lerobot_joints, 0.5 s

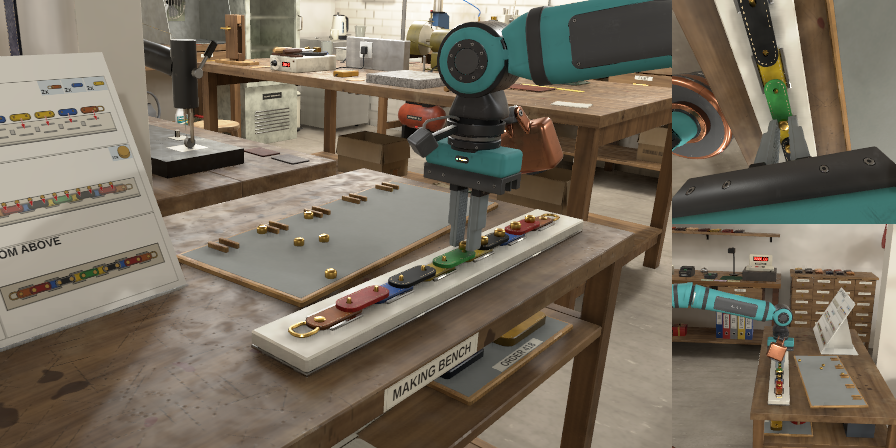R joints 9 4 99 0 77 100, 683 -100 48, 0 0 -100, 95 -32 0, 13. Camera 512 704 333, 38 -87 -32, -91 -41 2
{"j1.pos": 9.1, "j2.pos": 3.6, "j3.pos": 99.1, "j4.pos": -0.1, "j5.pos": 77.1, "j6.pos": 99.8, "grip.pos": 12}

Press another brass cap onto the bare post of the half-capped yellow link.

{"j1.pos": 9.1, "j2.pos": 3.8, "j3.pos": 99.9, "j4.pos": -0.2, "j5.pos": 76.2, "j6.pos": 99.8, "grip.pos": 0}
